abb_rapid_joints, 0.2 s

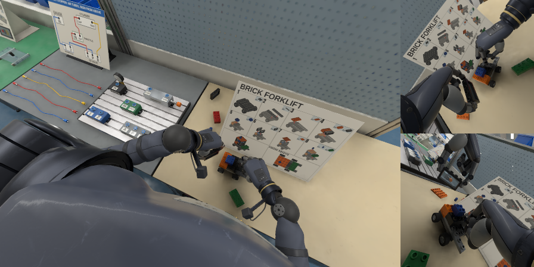R joints -28 13 -17 121 43 -34 -46, 346 -45 866, 33 33 -88, 63 62 47, 0, tips 21 44 80, 18 47 124, 6 44 75, -10 40 66, -22 39 59. L joints 0 34 -41 140 14 -79 20, 319 82 932, 0 0 -100, -80 60 0, 39, tips 15 -11 124, 15 -85 126, 6 -45 63, -10 -42 56, -22 -42 51. Torso joints 801. Base. Head 25 62. Camera 108 27 1493, 43 20 -88, 42 -91 0
T_ROB_R: MoveAbsJ [-27.9,13.1,-16.8,120.9,43.5,-34.4,-45.6], vmax, fine, tool0;
T_ROB_R: g_MoveTo 0.0;
T_ROB_R: Set_thumb [21.1,43.8,80.4];
T_ROB_R: Set_index [17.6,47.4,124.4];
T_ROB_R: Set_middle [6.1,44.0,74.8];
T_ROB_R: Set_ring [-9.6,40.3,65.8];
T_ROB_R: Set_little [-22.1,38.5,59.5];
T_ROB_L: MoveAbsJ [-0.4,34.2,-41.0,140.2,14.4,-78.7,19.9], vmax, fine, tool0;
T_ROB_L: g_MoveTo 38.7;
T_ROB_L: Set_thumb [15.0,-11.1,124.3];
T_ROB_L: Set_index [15.2,-84.7,125.6];
T_ROB_L: Set_middle [6.1,-45.0,62.7];
T_ROB_L: Set_ring [-10.5,-42.4,55.8];
T_ROB_L: Set_little [-22.0,-41.8,50.9];
Set_torso [800.8];
Set_base [0.0,0.0,0.0];
Set_head [25.0,62.0];

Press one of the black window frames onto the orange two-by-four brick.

T_ROB_R: MoveAbsJ [-27.9,13.2,-16.8,120.9,43.6,-34.4,-45.6], vmax, fine, tool0;
T_ROB_R: Set_thumb [21.6,43.8,79.9];
T_ROB_R: Set_index [17.6,47.7,124.8];
T_ROB_R: Set_middle [6.1,44.0,74.7];
T_ROB_R: Set_ring [-9.6,40.3,65.7];
T_ROB_R: Set_little [-21.7,38.6,59.8];
T_ROB_L: MoveAbsJ [-0.4,27.4,-42.8,139.4,5.3,-84.7,25.4], vmax, fine, tool0;
T_ROB_L: g_MoveTo 23.4;
T_ROB_L: Set_thumb [15.1,-23.0,123.2];
T_ROB_L: Set_index [16.0,-72.4,125.1];
T_ROB_L: Set_ring [-10.7,-42.6,55.5];
T_ROB_L: Set_little [-21.6,-41.8,51.0];
Set_head [24.8,62.0];
